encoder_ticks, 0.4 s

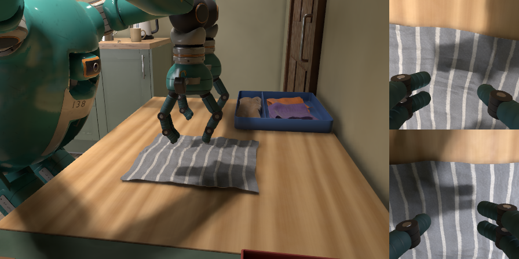R joints 137 75 -115 112 106 -67 -124, 483 -224 90, 0 0 -100, -100 -1 0, 48, tips 0 -33 145, 12 32 146, -12 32 146. L joints 129 30 -90 85 104 -79 -99, 484 -67 92, 0 1 -100, 100 1 0, 48, tips 0 33 145, 12 -32 146, -12 -32 146. Torso joints 371. Base. Camera 605 -845 318, -17 93 -32, 98 18 -1
3609,2901,745,3327,3253,1290,642,48,0,-33,145,12,32,146,-12,32,146,3510,2391,1020,3018,3232,1154,917,48,0,33,145,12,-32,146,-12,-32,146,371,0,0,2048

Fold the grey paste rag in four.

3582,2876,721,3310,3252,1326,635,48,0,-33,145,12,32,146,-12,32,146,3476,2380,1011,3006,3214,1173,909,47,0,33,145,12,-31,146,-12,-31,146,370,0,0,2048
